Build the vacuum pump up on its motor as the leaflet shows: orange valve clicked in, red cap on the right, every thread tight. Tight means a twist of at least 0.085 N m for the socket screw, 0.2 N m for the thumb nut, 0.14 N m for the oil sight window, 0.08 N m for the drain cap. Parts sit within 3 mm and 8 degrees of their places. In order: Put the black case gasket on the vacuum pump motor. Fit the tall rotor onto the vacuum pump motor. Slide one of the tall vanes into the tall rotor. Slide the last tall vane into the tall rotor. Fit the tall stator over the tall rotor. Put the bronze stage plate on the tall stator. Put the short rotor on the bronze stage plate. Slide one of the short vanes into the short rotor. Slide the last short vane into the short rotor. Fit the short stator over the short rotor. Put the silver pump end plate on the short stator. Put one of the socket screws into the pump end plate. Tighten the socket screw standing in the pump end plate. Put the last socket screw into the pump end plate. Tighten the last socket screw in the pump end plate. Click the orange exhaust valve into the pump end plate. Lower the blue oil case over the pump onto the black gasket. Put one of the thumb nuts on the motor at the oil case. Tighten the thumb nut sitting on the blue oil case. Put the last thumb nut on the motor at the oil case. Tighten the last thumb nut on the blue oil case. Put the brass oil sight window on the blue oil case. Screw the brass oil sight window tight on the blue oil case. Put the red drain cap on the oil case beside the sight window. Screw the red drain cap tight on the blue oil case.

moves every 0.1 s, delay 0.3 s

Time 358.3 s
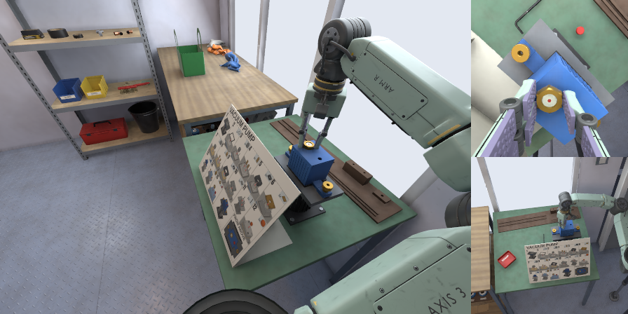C542 R552580357500600500591500460027e580548275 E500542

hold
hold
hold
R500500500500523500500
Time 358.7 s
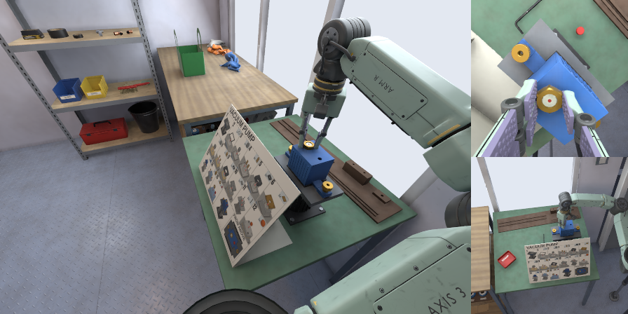C542 R552580357500600500591500459027e580548275 E500542

R500500500500546500500
R500500500500558500500e495481493
R499500500500558500500
R499500500500558500500
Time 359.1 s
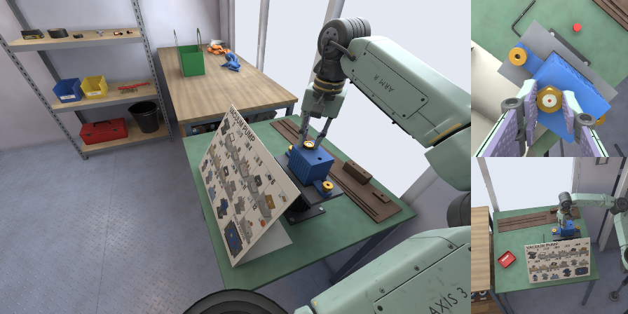C542 R552580357500600500581500441026e580547275 E500542

R499500500500559500500
R499500500500559500500e497493498
R499500501500558500500
R499500501500558500500e500501502
